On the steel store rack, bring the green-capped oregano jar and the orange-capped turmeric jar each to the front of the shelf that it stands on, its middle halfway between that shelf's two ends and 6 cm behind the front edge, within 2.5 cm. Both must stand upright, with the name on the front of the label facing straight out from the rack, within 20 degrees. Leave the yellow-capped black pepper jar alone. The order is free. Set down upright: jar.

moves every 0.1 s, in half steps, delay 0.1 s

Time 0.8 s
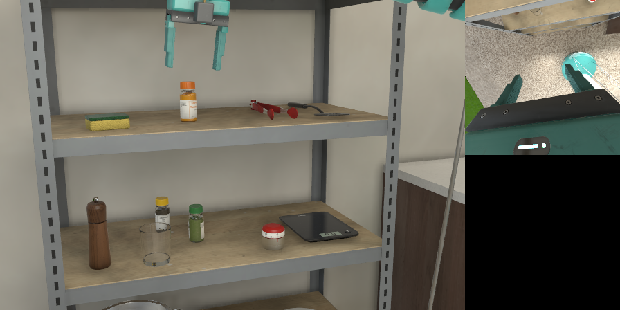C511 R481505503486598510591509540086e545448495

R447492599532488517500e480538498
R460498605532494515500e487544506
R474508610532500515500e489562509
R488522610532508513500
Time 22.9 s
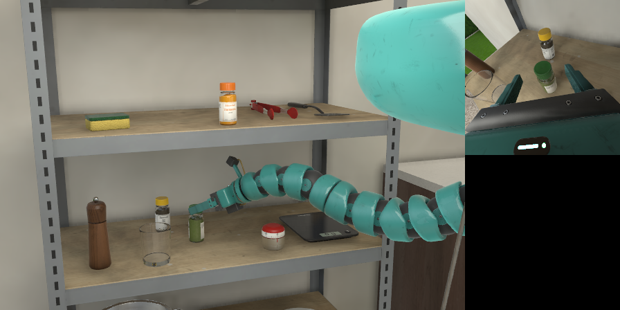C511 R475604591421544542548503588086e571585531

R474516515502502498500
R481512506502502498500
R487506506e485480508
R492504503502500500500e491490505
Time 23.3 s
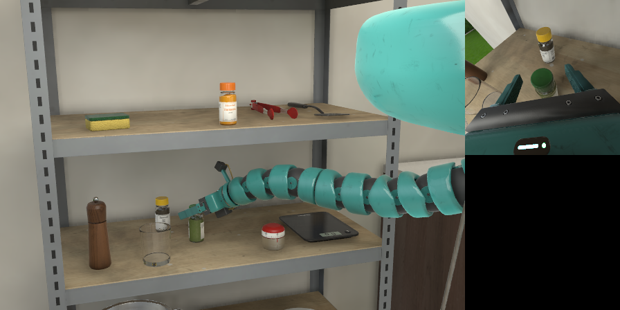C511 R469608595422545543549501587086e566577536

R496504502e494490505
Re498488504
hold
hold
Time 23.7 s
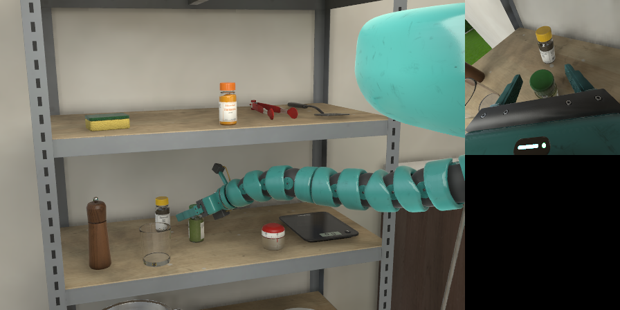C511 R468609595422544544549501587086e565576537

R502496500500502498460
R502498498500500498460
R500498498500500500460
hold
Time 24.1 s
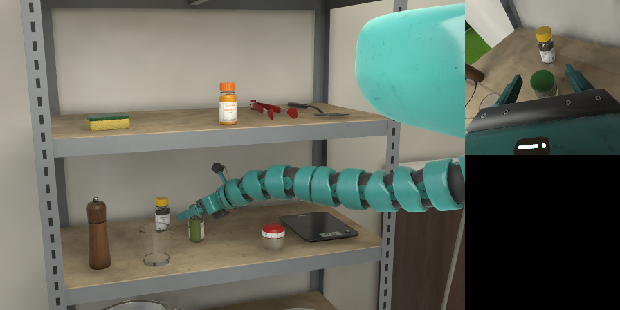C511 R468609595422545544549500587086e564576536

R500496498500500500461
hold
hold
hold
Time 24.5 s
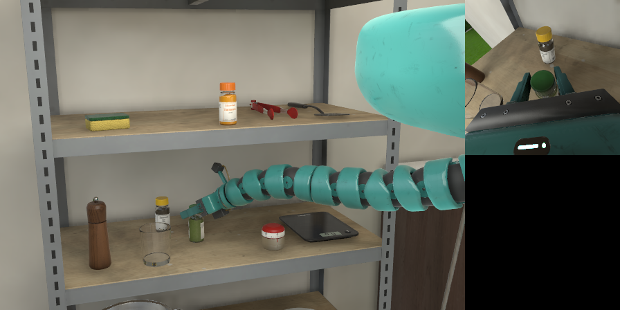C511 R467609595422545544549500587046e564575537

hold
hold
R502498498
R502490498
R502480498
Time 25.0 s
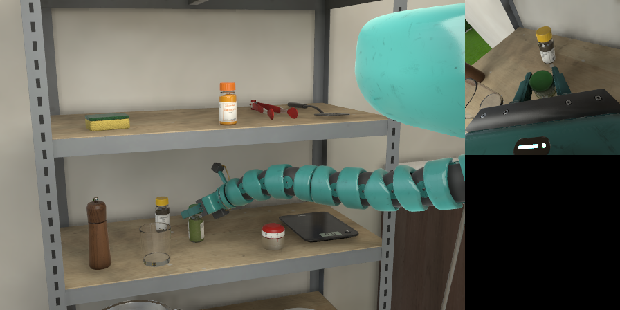C511 R468609595422545544549501587038e564575536

R500474498
R500478498
R500486498
hold
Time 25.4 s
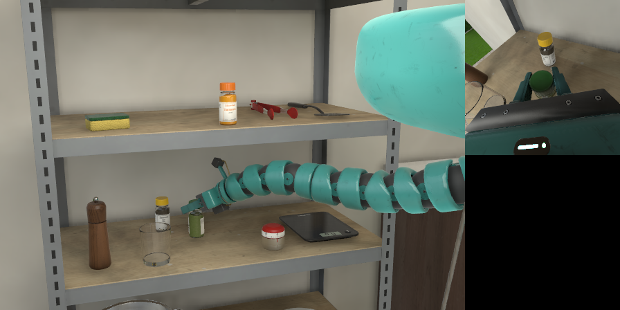C511 R468605595422545544549500587038e564575536

R502498498
hold
hold
hold
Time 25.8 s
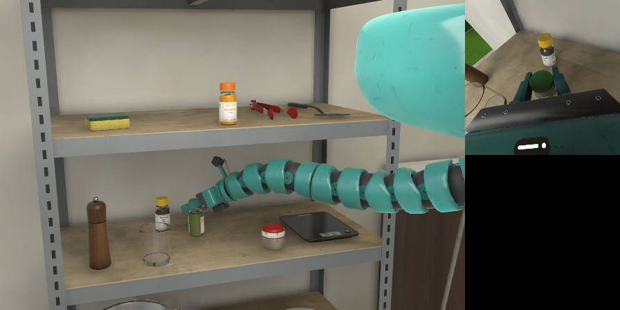C511 R468605595422545544549500587038e564575536

hold
hold
R502496498
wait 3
R502494500502504500500
R506490497500508500500
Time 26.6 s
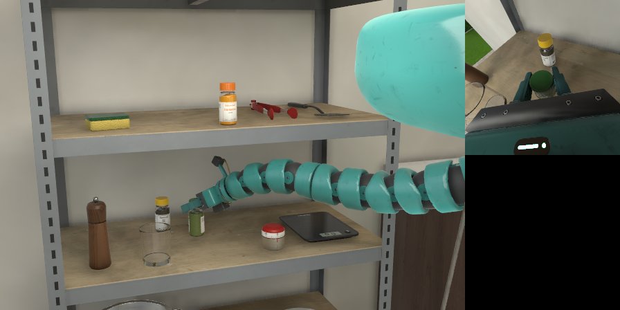C511 R468605595422545544549500587038e565575536

R513488492500516502500
R525488491500524500500
R532486484502532500500
R538482480502538500500
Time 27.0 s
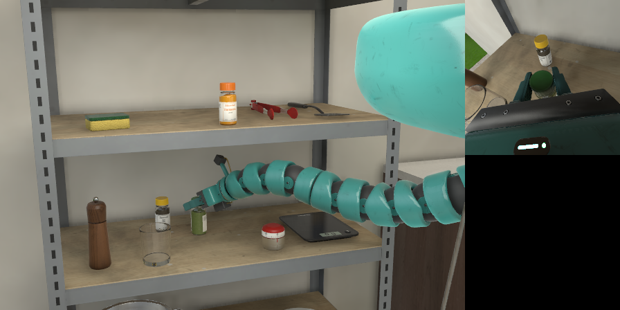C511 R471603594427545551558501581038e563580530

R539490473500542500500
R537488472500542500500
R537492468502542500500
R538496465500542500500
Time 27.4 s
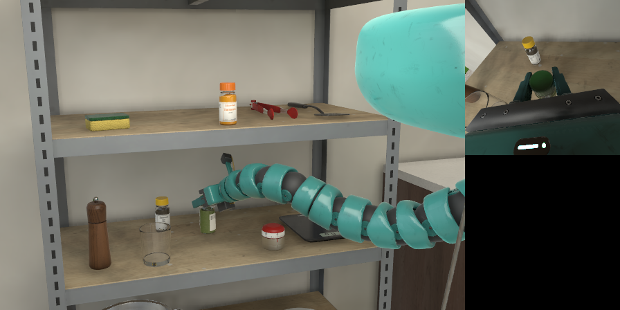C511 R479600590444545570578501562038e560585516

R538498465500542500500
R536498462500542500500
R540502459500542498500
R541506455500540498500
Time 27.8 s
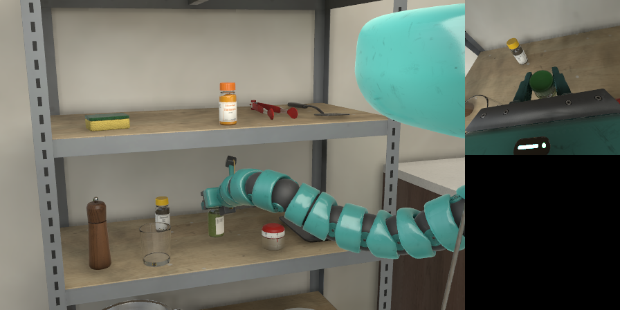C511 R486600583466545583593501537038e555586503

R537512456500536498500
R536514460500534500500
R530516464500530500500
R529522469500526498500
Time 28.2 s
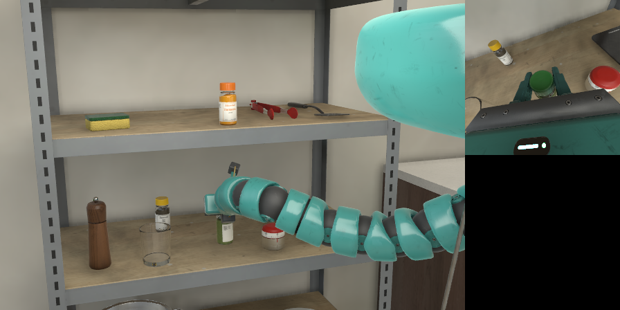C511 R494602574489545589599501512038e550584493

R520524478500520498500
R512524485500516500500
R507520493500510500500
R504514496500504500540
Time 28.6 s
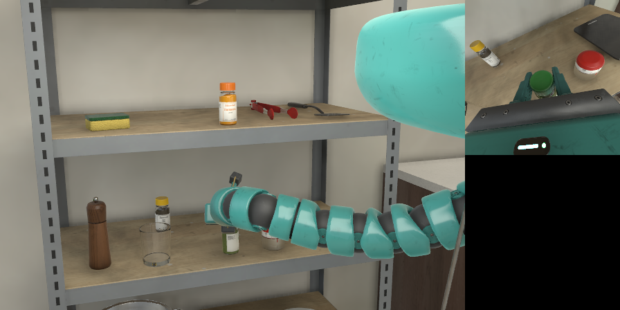C511 R498607570503545589600500496038e546583488

R502508498498502500540
R502502498500500500540
R502498498500500500540
hold
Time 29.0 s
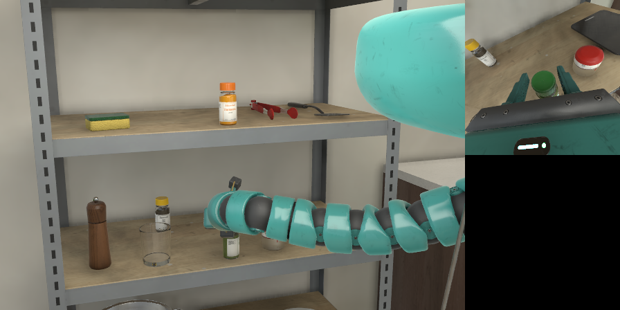C511 R499609570505545589600500494068e545582488

R502500500
hold
hold
hold
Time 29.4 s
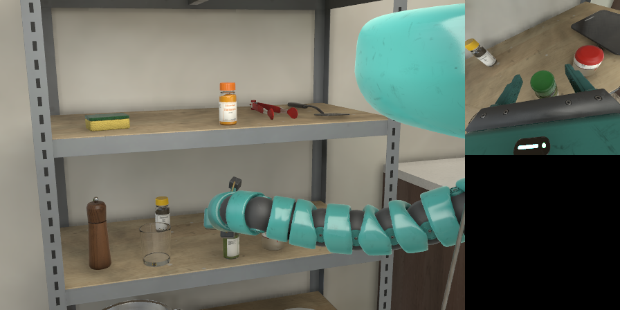C511 R499609570505545589600500494086e545582488

R500500498498496500500
R498500498494490499500
R498502498492484499500
R496500498490478501500
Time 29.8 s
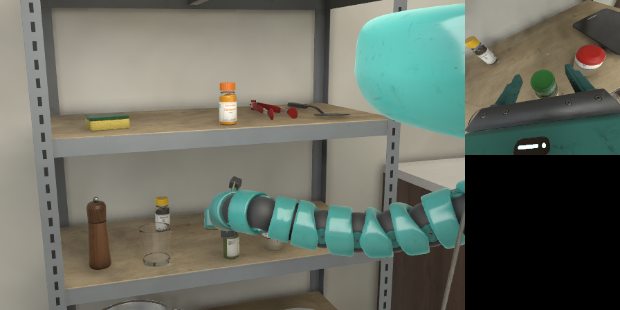C511 R498610569502547588600500498086e547583488

R496500498488470499500
R496500496486466500500
R494498497488464497500
R494500497488464497500
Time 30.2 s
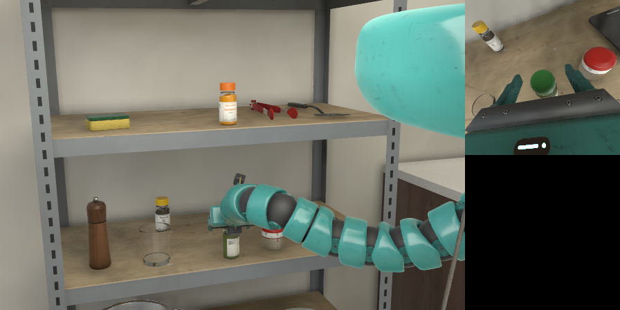C511 R497610569485555582598500518086e555590493

R494502497490464497500
R496500496492464497500
R495500492492462497500
R495502494491462495500
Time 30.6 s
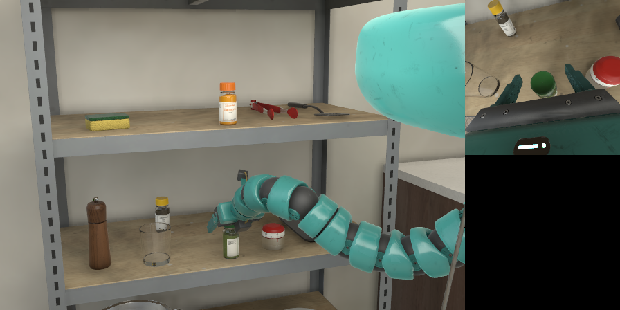C511 R496610568466561571590500543086e562593498

R495500494494462497500
R493500493494462497500
R495500494496462496500
R495498494498462496500
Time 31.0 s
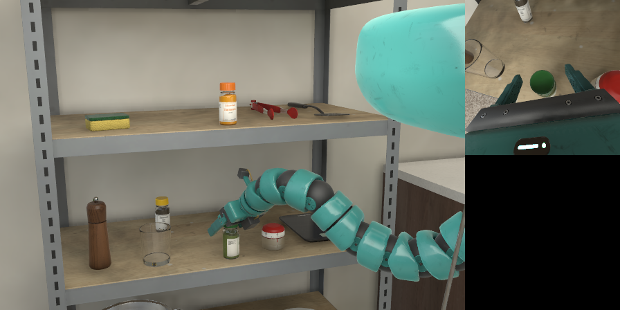C511 R495611567450566556575500566086e568595505

R495498492498462498500
R497498492498460498500
R497500492498460498500
R497500492498462498500
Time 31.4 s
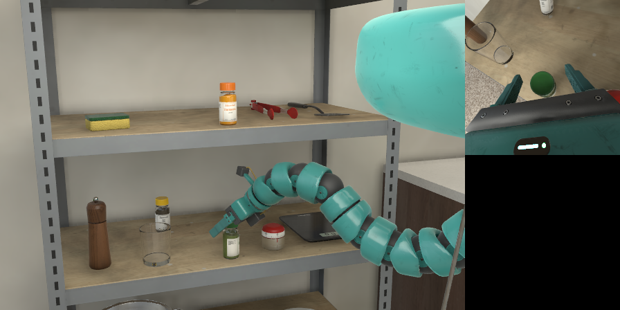C511 R494611566438568539553500585086e573594513

R497500492498466498500
R499498494500470500500
R500496496500478500500
R502496496500484500500
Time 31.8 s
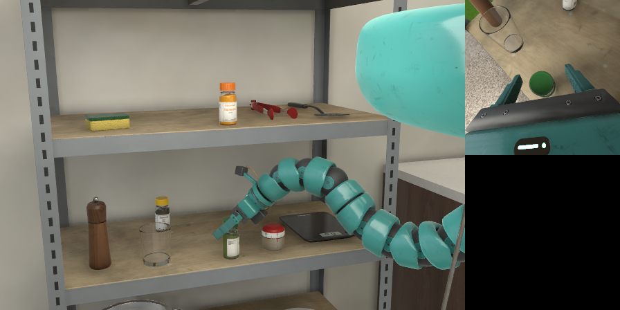C511 R493611564431569522530500595086e577593521

hold
hold
hold
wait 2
R500500498
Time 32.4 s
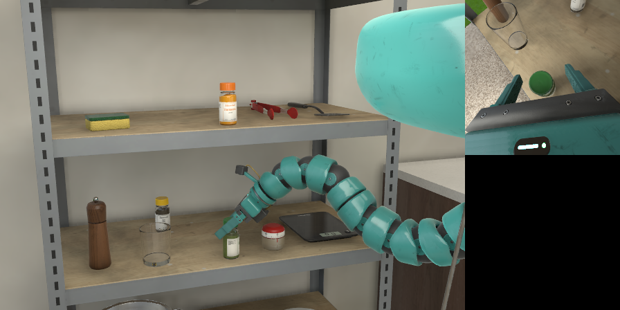C511 R493611564430569517524500597086e578592523

hold
R500500498
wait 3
R500498498500500500460
R500500498500500500460
R500500498500500500460
hold
R500498498500500500460
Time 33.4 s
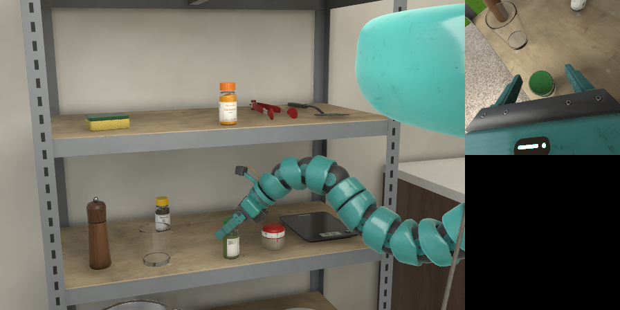C511 R493611564430569517524500597078e577592523

R500498498500500500469
hold
hold
hold
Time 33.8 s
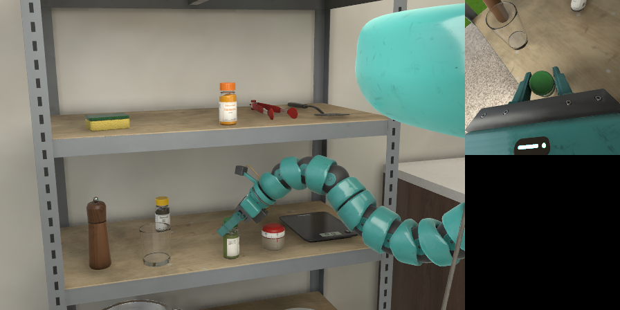C511 R493611564430569517524500597039e577592523

hold
R500498500500502500500
R500498500500508500500
R502496502500516500500
R502494502500522500500
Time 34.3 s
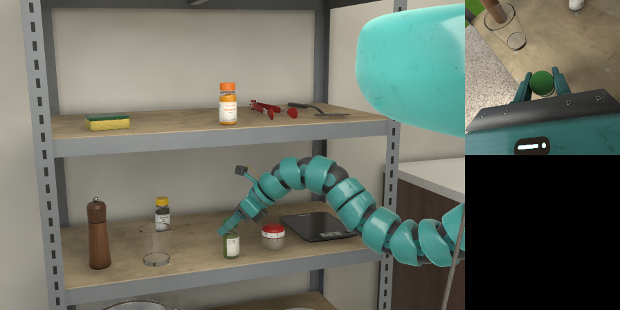C511 R493611564430569519527501596038e577592523

R502492504502528500500
R503490506502536500500
R502490504500538500500
R502492504500538500500
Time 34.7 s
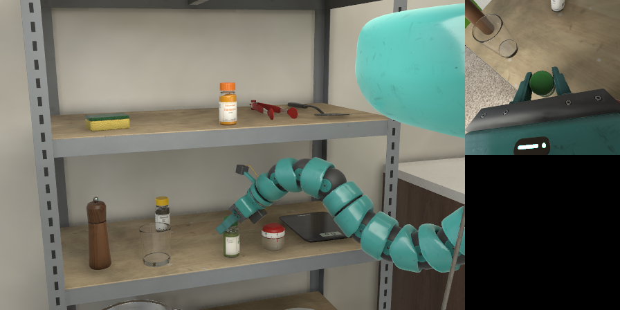C511 R494610566437569534548500588038e574593517

R504496504500540500500
R506496503502540500500
R506494503502538500500
R506494503500538500500
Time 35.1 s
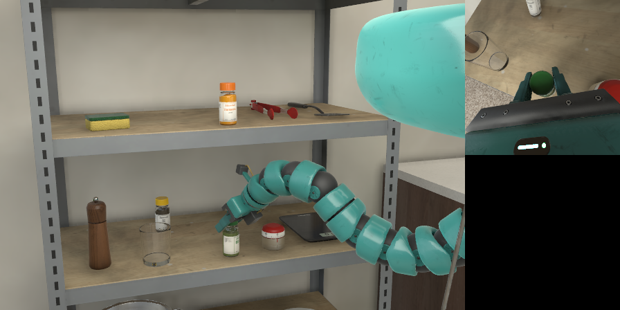C511 R495609567449569551571500571038e569592509

R506496501500540500500
R506498501500540500500
R508502501500538500500
R508498503500538500500
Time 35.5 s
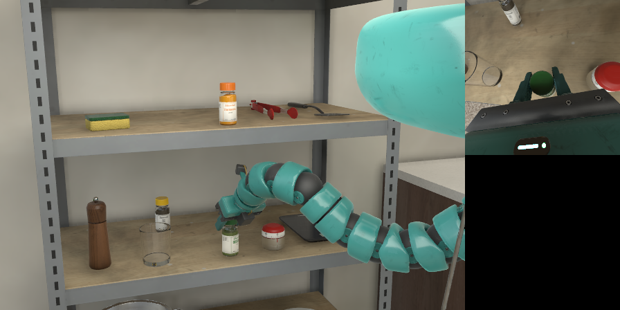C511 R496609568465569563588500548038e562589503

R508496501500538500500
R508496499500538500500
R508498497500538500500
R506498499500538500500
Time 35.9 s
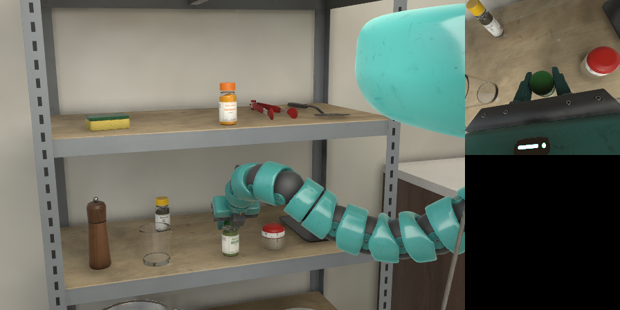C511 R497610568484569570598500522038e555584499

R508500497500536500500
R508498497500532500500
R508500497500528500500
R506502497500524500500
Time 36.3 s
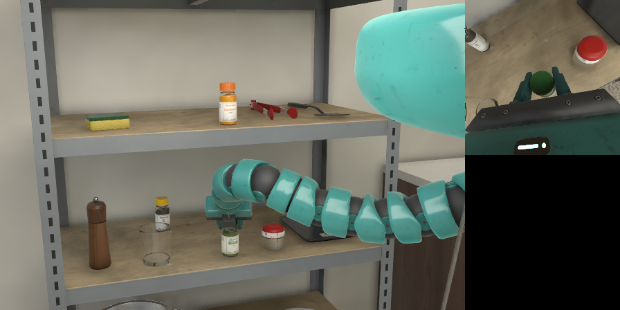C511 R499610569503569572600500496038e546575496

R504502496498518500500
R504502498498512500500
R502502498500508500500
R504502498500506500500
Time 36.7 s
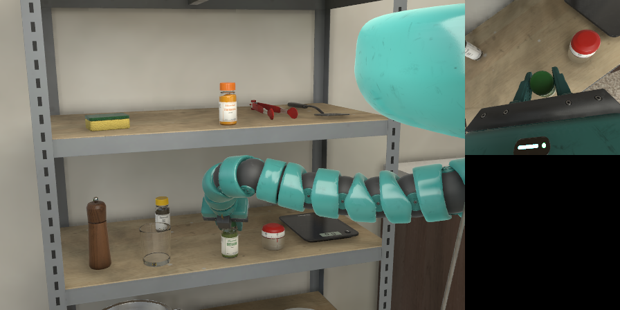C511 R499611568512569571599500484038e541566497

R502498498
hold
hold
hold
hold
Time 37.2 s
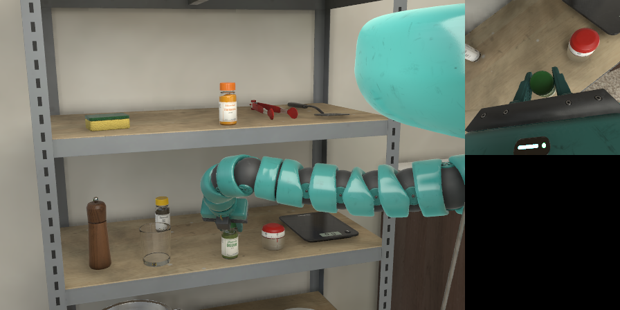C511 R499611568513569571598500482038e540563497

hold
R504498500
hold
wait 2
R502498498500500500540
